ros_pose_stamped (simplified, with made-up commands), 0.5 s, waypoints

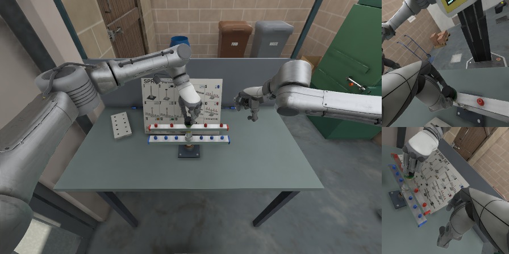R 620 -223 243, 0 0 -100, 89 46 1, 28, tips 15 20 122, 17 82 123, 6 47 80, -11 43 71. L 632 0 210, 0 1 -100, 78 63 1, 16, tips 15 -27 134, 16 -72 135, 7 -48 72, -11 -44 64. Base. Head -1 45. Camera 139 -4 654, 71 -1 -71, -1 -100 0
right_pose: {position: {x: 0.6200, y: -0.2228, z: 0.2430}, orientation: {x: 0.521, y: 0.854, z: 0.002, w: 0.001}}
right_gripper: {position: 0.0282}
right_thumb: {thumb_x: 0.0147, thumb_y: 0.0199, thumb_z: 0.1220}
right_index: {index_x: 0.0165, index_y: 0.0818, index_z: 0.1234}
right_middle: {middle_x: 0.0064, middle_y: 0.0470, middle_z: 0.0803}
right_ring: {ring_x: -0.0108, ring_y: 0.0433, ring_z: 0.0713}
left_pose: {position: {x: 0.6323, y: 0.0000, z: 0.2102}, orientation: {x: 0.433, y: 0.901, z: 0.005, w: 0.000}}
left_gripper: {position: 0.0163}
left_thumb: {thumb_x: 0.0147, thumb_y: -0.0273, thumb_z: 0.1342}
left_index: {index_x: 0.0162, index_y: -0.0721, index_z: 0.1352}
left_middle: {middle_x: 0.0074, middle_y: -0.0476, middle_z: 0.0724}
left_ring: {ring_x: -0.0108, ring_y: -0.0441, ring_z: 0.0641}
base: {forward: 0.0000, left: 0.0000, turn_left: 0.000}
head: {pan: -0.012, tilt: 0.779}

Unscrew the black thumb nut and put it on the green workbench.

right_pose: {position: {x: 0.6201, y: -0.2214, z: 0.2436}, orientation: {x: 0.521, y: 0.854, z: 0.002, w: 0.002}}
right_gripper: {position: 0.0285}
right_thumb: {thumb_x: 0.0144, thumb_y: 0.0199, thumb_z: 0.1219}
right_index: {index_x: 0.0165, index_y: 0.0815, index_z: 0.1235}
right_middle: {middle_x: 0.0063, middle_y: 0.0468, middle_z: 0.0800}
right_ring: {ring_x: -0.0109, ring_y: 0.0436, ring_z: 0.0718}
left_pose: {position: {x: 0.6332, y: -0.0001, z: 0.2103}, orientation: {x: -0.073, y: 0.997, z: 0.004, w: 0.002}}
left_gripper: {position: 0.0017}
left_thumb: {thumb_x: 0.0157, thumb_y: -0.0453, thumb_z: 0.1292}
left_index: {index_x: 0.0183, index_y: -0.0556, index_z: 0.1303}
left_middle: {middle_x: 0.0074, middle_y: -0.0482, middle_z: 0.0684}
left_ring: {ring_x: -0.0108, ring_y: -0.0461, ring_z: 0.0603}
base: {forward: 0.0000, left: -0.0001, turn_left: -0.001}
